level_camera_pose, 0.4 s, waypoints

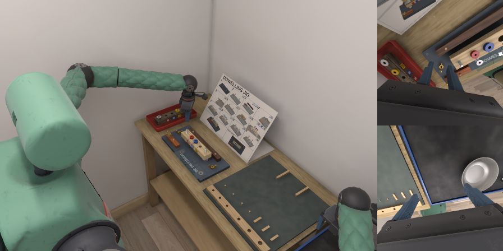R 499 1011 599, 0 100 0, 53 0 -85, 110. L 4 1083 1347, 0 100 -1, -23 -1 -97, 32. Camera 1210, 0 65 76, 100 -1 0
R625753400500600500553500415110 L501771587500600499477499403032

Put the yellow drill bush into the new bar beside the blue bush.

R624753400500600500553500415110 L490779617500600500478500402042
